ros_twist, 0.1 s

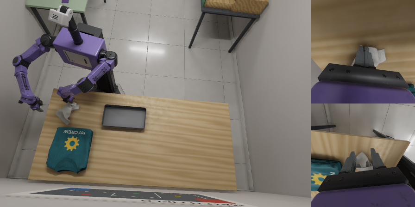R 521 -221 947, 0 0 -100, -87 -49 0, 45. L 366 -72 832, 0 0 -100, 11 99 0, 4. Base. Camera 827 690 2479, -38 -1 -92, -27 96 10

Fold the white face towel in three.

right_twist: {linear: {x: 0.018, y: 0.053, z: -0.006}, angular: {x: 0.00, y: 0.00, z: 0.17}}
right_gripper: {position: 0.045}
left_twist: {linear: {x: 0.001, y: 0.032, z: 0.116}, angular: {x: 0.01, y: -0.01, z: -0.09}}
left_gripper: {position: 0.000}
cmd_vel: {linear: {x: 0.000, y: 0.000}, angular: {z: 0.00}}
